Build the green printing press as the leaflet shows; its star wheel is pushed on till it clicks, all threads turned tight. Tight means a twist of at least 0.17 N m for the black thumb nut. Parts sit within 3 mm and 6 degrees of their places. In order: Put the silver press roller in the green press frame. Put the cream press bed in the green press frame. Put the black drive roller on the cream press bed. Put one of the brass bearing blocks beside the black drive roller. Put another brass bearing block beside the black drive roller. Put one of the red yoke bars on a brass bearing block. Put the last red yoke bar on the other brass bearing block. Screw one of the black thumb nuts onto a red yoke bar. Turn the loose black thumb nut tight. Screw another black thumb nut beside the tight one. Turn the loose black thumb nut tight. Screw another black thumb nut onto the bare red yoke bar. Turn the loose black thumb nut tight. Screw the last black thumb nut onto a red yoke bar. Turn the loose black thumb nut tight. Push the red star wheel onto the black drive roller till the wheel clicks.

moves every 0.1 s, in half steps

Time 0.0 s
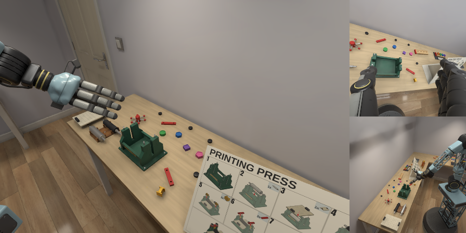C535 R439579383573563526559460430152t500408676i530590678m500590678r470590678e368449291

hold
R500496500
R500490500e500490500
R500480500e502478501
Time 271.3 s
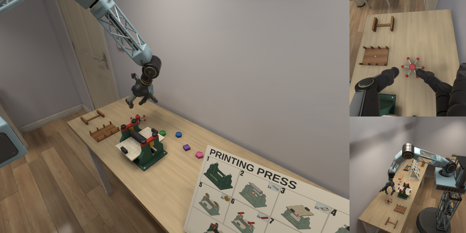C535 R442628469452584526564513576042t500466676i530624658m500531678r470624658e413477421

R498570530526442522500e583620511
R500568520527452519500
R500560511525462515500
R500538506520478509500
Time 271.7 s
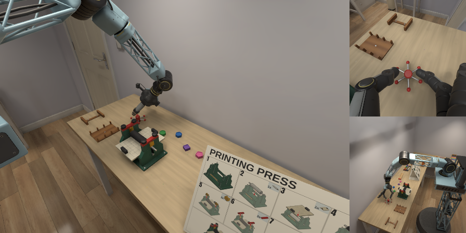C535 R441642474434573518529503596042t500466676i530624658m500531678r470624658e428500423

hold
R500500500
hold
hold
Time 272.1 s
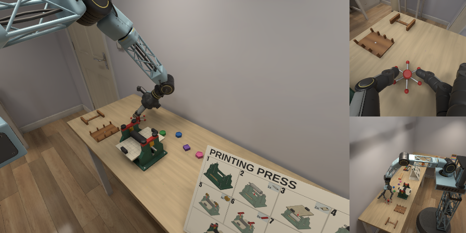C535 R441644474432571519526500597042t500466676i530624658m500531678r470624658e430503422

R501508499
R500518500
R497534500
R496544501t500501500m500499500r500501499e501540504
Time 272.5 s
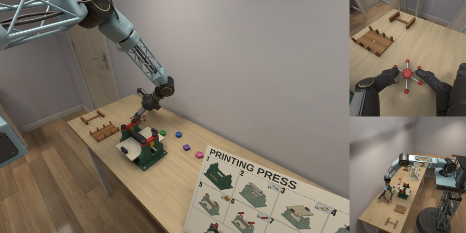C535 R441648474432571519526500596042t500466676i530624658m500531678r470624658e431506422

R496538501t500504500m500496500e500532503
R496522501t500508500m500493500e500520503
Rt500510500m500490500
R500502500t500511500m500490500
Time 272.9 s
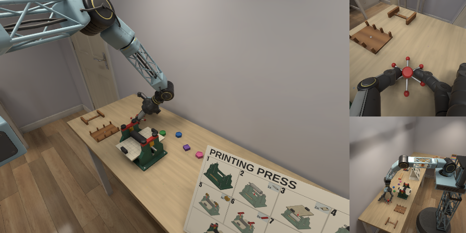C535 R440653474432571519526500596030t500472676i530624658m500525678r470623659e431511423

Rt500506499i500499500m500492498r500501499
Rt500514495i500497503m500478491r500498502
Rt500523489i500494505m500464481r500495504
Rt500527487i500493506m500459478r500492507
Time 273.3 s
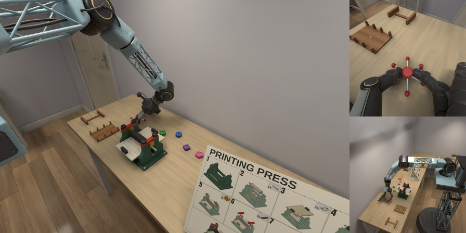C535 R440653474432571519526500596021t500477675i530620661m500521677r470620661e431511423

R500498500t500527487i500492506m500458477r500491507
R501476496t500527488i500492506r500493505
R502446490i500493505
R509424472496506501500i500493504r500497502e493426493
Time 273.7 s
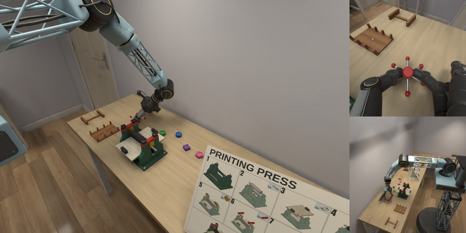C535 R440648473432571519527500596021t500477675i530611668m500521677r470610669e431506422

R517420448491512503500r500496502e492418489
R530426433480530505500i500496502r500496502
R540432426466552508500i500494503r500496503
R551440420457568513500i500493504r500494503e509426475
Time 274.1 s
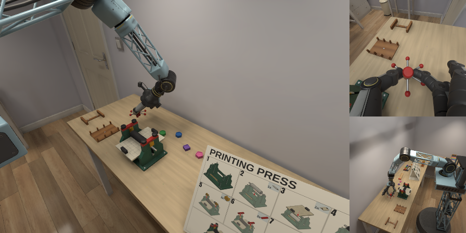C535 R445634463434572523543510590021t500477675i530605671m500521677r470606671e431488419

R557444420454574516500i500494503r500496502e512438475
R562452421454578519500i500495502r500502499e520448472
R564456425457580522500e526454469
R562462426460580525500i500497501e532464469
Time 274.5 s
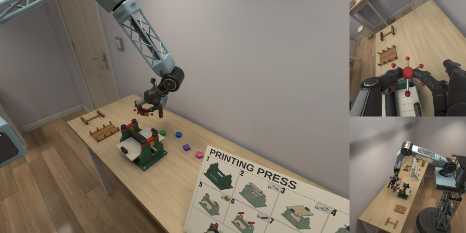C535 R459622444443574536581544538021t500477675i530597675m500521677r470603674e434475413

R564466428461580529500e535470470
R564472428464580532500e539478468
R564476428467580535500e544482465
R561478425470578538500e549486464
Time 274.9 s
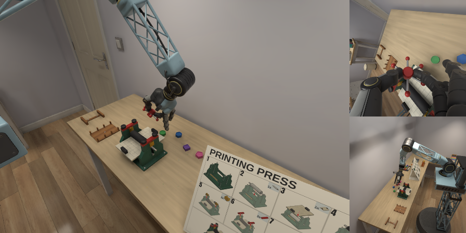C535 R473616429452573549572565474021t500477675i530595676m500521677r470606672e442469406

R558484422471578542500e553492463
R555492416474578545500e559500460
R551498412475578546500e563506456
R541510405478576549500e569516453
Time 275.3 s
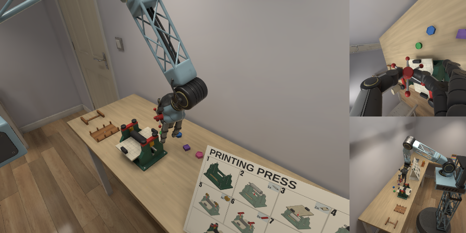C535 R484613414459570559528571435021t500477675i530595676m500521677r470606672e455469397

R530524399481574552500e574528450
R512542400483570552500e579544449
R498556405485566551500e577556451
R485568418489550541500e570568457
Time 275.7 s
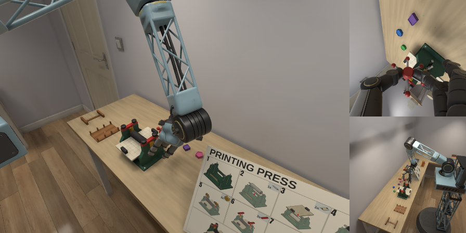C535 R489621391469564570457556429021t500477675i530595676m500521677r470606672e471477386

R476578432494532528500e560578467
R478578454497516514500e544578480
R484572474e528570492
R490546487
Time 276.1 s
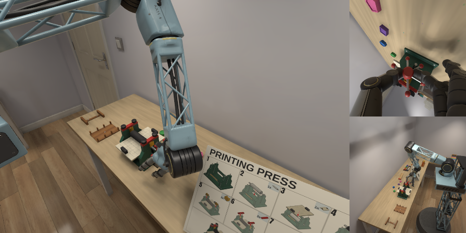C535 R485638380472562573439547436021t500477675i530595676m500521677r470606672e481494381

R496518496
hold
hold
R500500500
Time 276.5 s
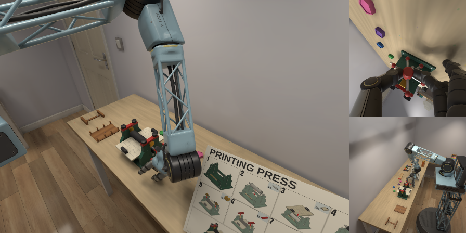C535 R484640380472562573439547436021t500477675i530595676m500521677r470606672e482496381

hold
R496498501499502499500
R493496504497500497500
R490496507496500496500
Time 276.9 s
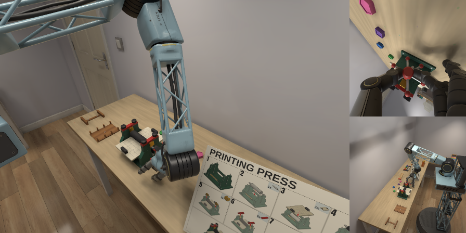C535 R484640380473563573439547436021t500477675i530595676m500521677r470606672e481495382

R491498508
R493498507
R493498507
R493498507
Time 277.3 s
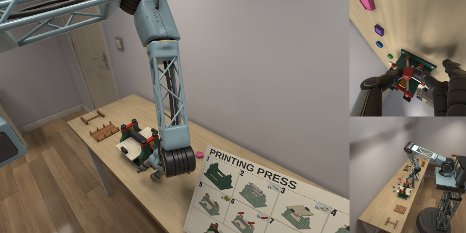C535 R482639382474565571440547435021t500477675i530595676m500521677r470606672e479493384

R491500508
R493500507
R496500504
hold
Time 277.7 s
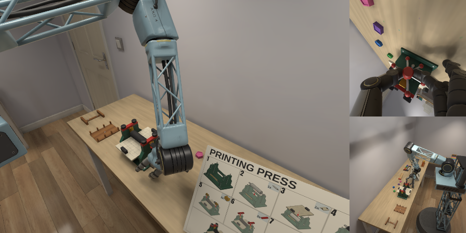C535 R480640383474565571440547435021t500477675i530595676m500521677r470606672e479493384

hold
R499498501
R497498503
R494500506
R493500507
